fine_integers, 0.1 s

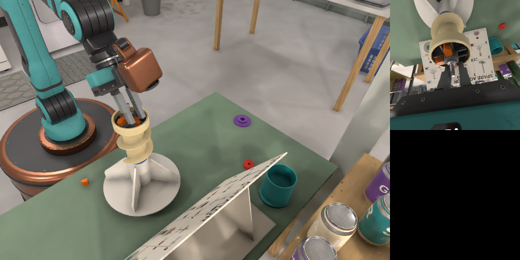R 724 -149 308, 52 -11 -85, 22 98 0, 18. Base. Camera 1092 -475 724, -39 61 -69, 84 55 2
72353,-14857,30779,2812,25721,-806,1772,0,0,0

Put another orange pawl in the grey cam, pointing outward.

72114,-14828,31298,2813,25715,-808,2572,-3,5,0
